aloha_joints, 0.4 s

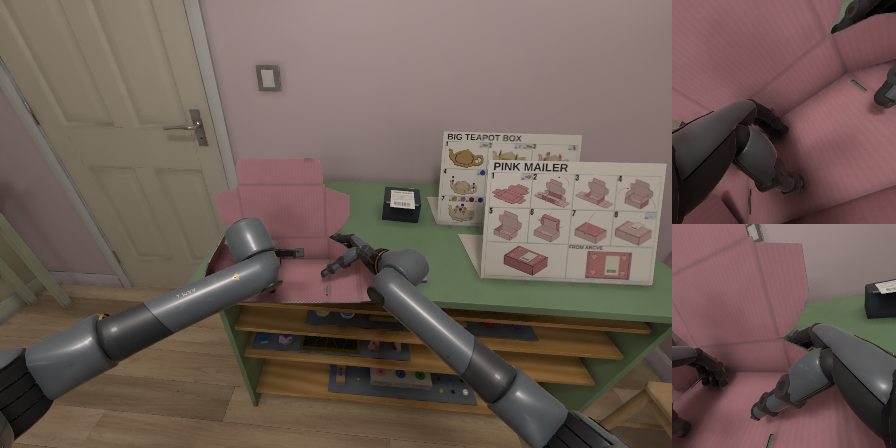R joints 30 27 -35 94 35 -34 66, 677 -6 841, 16 80 -58, 99 -10 13, 93, tips 28 -5 124, 29 107 123, 6 103 125, -18 107 120. L joints 48 47 -55 102 32 -76 66, 644 141 819, 0 3 -100, -100 -9 0, 65, tips 17 -6 124, 27 -87 125, 6 -88 125, -16 -88 121. Torso joints 550. Base. Camera 131 -3 1323, 83 -2 -56, -3 -100 0
[0.841, 0.823, -0.959, 1.773, 0.560, -1.324, 1.147, 0.67, 0.017, -0.006, 0.124, 0.027, -0.087, 0.125, 0.006, -0.088, 0.125, -0.016, -0.088, 0.121, 0.515, 0.477, -0.607, 1.634, 0.605, -0.585, 1.153, 0.97, 0.028, -0.005, 0.124, 0.029, 0.107, 0.123, 0.006, 0.103, 0.125, -0.018, 0.107, 0.120, 0.550, 0.000, 0.000, 0.000]

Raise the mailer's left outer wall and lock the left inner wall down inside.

[0.843, 0.797, -0.981, 1.715, 0.603, -1.312, 1.112, 0.74, 0.017, -0.004, 0.123, 0.027, -0.091, 0.125, 0.006, -0.094, 0.125, -0.016, -0.089, 0.122, 0.418, 0.292, -0.583, 1.613, 0.083, -0.659, 1.290, 0.80, 0.028, -0.005, 0.124, 0.028, 0.095, 0.126, 0.006, 0.102, 0.125, -0.018, 0.106, 0.120, 0.548, 0.000, 0.000, -0.001]
